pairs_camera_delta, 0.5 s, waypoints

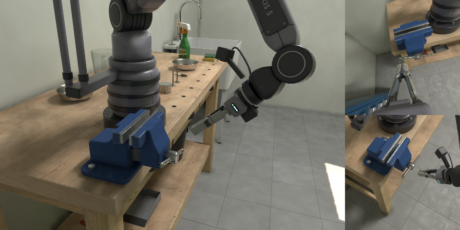R 52 23 540, -70 51 49, 33 -38 86, 0. Camera 1282, 1 -91 -40

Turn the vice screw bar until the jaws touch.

position x=-17 y=+36 z=+55 rotation rx=+7.8 ry=-8.6 rz=+19.8 grip=+1
